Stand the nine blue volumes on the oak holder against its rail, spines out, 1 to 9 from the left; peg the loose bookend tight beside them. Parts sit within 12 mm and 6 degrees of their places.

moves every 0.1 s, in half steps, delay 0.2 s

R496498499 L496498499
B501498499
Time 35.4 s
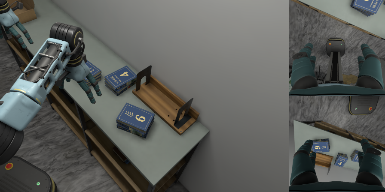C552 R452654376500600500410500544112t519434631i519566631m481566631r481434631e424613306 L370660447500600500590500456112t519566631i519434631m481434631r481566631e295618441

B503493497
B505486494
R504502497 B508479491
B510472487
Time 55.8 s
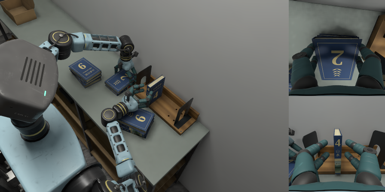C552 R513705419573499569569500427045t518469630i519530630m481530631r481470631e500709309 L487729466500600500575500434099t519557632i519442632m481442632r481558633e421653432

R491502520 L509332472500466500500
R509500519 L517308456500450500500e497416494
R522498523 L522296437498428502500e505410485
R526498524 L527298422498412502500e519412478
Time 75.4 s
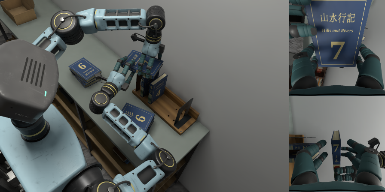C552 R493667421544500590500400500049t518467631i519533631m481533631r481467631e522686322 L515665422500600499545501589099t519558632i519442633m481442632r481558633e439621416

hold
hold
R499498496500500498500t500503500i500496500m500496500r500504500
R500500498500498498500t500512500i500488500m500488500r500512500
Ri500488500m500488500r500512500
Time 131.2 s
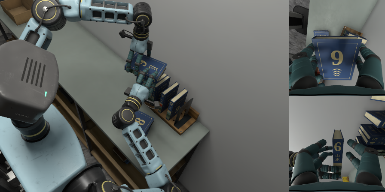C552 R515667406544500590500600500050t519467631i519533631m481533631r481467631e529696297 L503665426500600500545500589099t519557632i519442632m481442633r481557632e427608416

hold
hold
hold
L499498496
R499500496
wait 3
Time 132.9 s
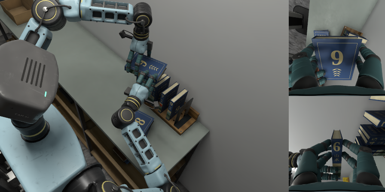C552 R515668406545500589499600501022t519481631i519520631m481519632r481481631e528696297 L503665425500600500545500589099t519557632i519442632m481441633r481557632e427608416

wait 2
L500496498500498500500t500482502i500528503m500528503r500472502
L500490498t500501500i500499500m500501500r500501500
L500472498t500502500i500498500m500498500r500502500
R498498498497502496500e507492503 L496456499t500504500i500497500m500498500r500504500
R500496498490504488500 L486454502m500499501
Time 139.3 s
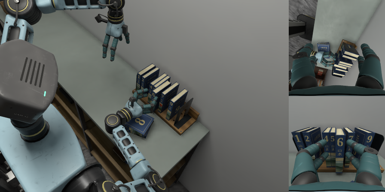C552 R517706412572500569569499428048t519468630i519532631m481532631r481469631e515702307 L479657439500600500544500590112t519566631i519434631m481434631r481566631e404608422

R508500521 L530464440
R522500521 L548484404
R526498524 L564492375500502500500
R524500520 L574498355
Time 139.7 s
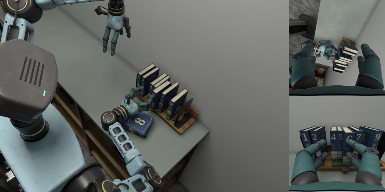C552 R514707416572499569569500428050t519467631i519533631m481533631r481467631e512702311 L481647435500600500544500590112t519566631i519434631m481434631r481566631e407605420

R517498513 L579498346500504500500e575474450
R507498505 L577500349e578476444
R501498496 L571502360
R493494481 L555516387498504498500
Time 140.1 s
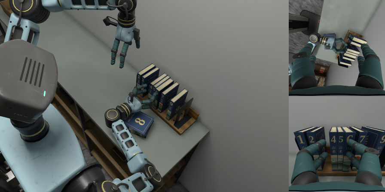C552 R518707419572500569569500428050t519467631i519533631m481533631r481467631e512701313 L491646415499600501545500589112t519566631i519434631m481434631r481566631e416601414

R488488464 L539534418
R503474447502496500500e536500459 L522568452498504498500
R527458434504494497500 L510600476
R564438422505492495500 L503636491
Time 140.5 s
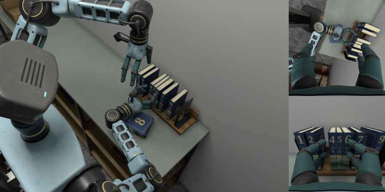C552 R518706417572500569569500428050t519467631i519533631m481533631r481467631e513701312 L501648396499600501547500588112t519566631i519434631m481434631r481566631e426599407

R590422409507490493500e595464392 L499662496500504498500
R608408400509488492500e600446375 L497678496
R614402395509488492500e594430364 L497682496
R612402397509488492500e580420364 L495672495500502500500
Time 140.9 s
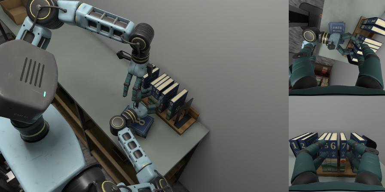C552 R525698406569497572572500431050t519467631i519533631m481533631r481467631e524699300 L503667394500600500548500588112t519566631i519434631m481434631r481566631e429603410

R603408405507490493500 L495654497
R584424422 L495620497e536542506
R563442442 L496588499e529530501
R538462463 L496552501
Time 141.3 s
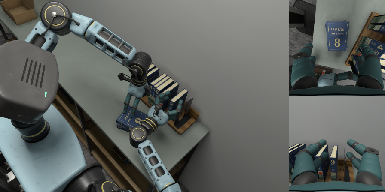C552 R542684391564492577577500436050t519467631i519533631m481533631r481467631e538688279 L503695393499600500549500587112t519566631i519434631m481434631r481566631e435611413

hold
hold
hold
hold
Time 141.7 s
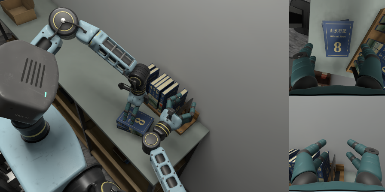C552 R551677383563491577578500437050t519467631i519533631m481533631r481467631e541680268 L503706393500600500549500587112t519566631i519434631m481434631r481566631e438615413

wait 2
R498498500
R496498503 L496498501
hold
L496500503
hold
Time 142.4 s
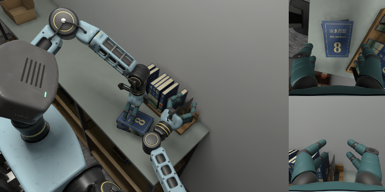C552 R551676383563491577577500437050t519467631i519533631m481533631r481467631e541680268 L503706393500600500549500587112t519566631i519434631m481434631r481566631e438615413

hold
hold
L503508495
L509520492
L520538486
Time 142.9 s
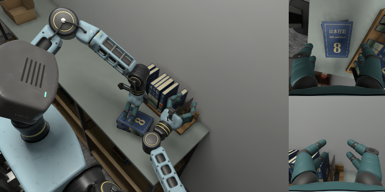C552 R551676383563491577577500437050t519467631i519533631m481533631r481467631e541680269 L503707394500600500549500587112t519566631i519434631m481434631r481566631e438615414

L530552485
L533562482500502498500
L531564482
L522558486
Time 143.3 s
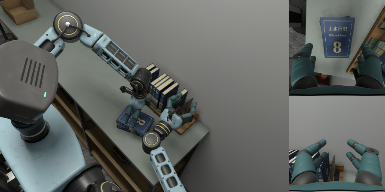C552 R551676383563491577577500437050t519467631i519533631m481533631r481467631e541680269 L505711392499600500549500587112t519566631i519434631m481434631r481566631e442618412

L513552492
L505546495e516538501
L502542498e510540508
L498532498e506534509
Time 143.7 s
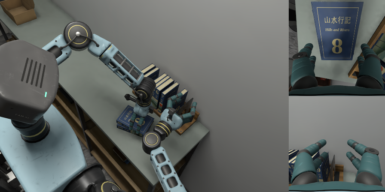C552 R551676383563491577577500437050t519467631i519533631m481533631r481467631e541680269 L510721390500600500550500587112t519566631i519434631m481434631r481566631e448625410

L498524500
hold
hold
hold
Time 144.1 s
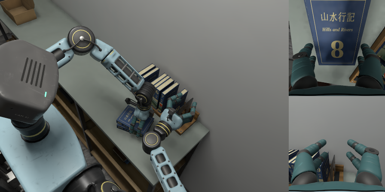C552 R551676383563491577577500437050t519467631i519533631m481533631r481467631e541680269 L510727390500600500550500587112t519566631i519434631m481434631r481566631e450630411

hold
Lt500494500i500506500m500507500r500495500
R496500501502500500500 Lt500488500i500512500m500513500r500488500
Lt500489500i500512500m500511500
R498500500500500500500 Lt500496502i500508503m500509503r500492503
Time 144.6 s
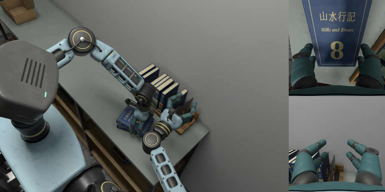C552 R551676383563491577577500437050t519467631i519533631m481533631r481467631e541680269 L511728390500600500550500587112t519565631i519435631m481436631r481565631e450631411

L498494500t500483504i500530504m500531504r500471504
R498498498 L498488498t500468503i500550500m500551499r500451500
L496470501t500464502i500555497m500555496r500445497
L496444501m500555495r500445496
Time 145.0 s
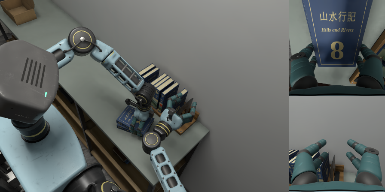C552 R551676383563490577577500437050t519467631i519533631m481533631r481467631e541680269 L511728390500600500550500587101t519559632i519441632m481442631r481559632e450631411

L497404505t500465501i500554496
L499370508
L501336520500498500500
L504314532
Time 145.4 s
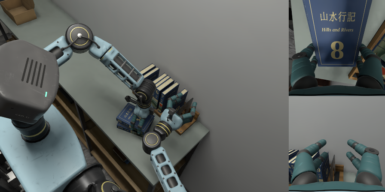C552 R551676383563491577577500437050t519467631i519533631m481533631r481467631e541680268 L510721390501600500550500587099t519558632i519442632m481443632r481558632e447627412

R496498501 L504304546500496502500
R494498501500500498500 L504306558
R489498504497500496500 L505326566
R477498508495500493500 L506352572500496500500
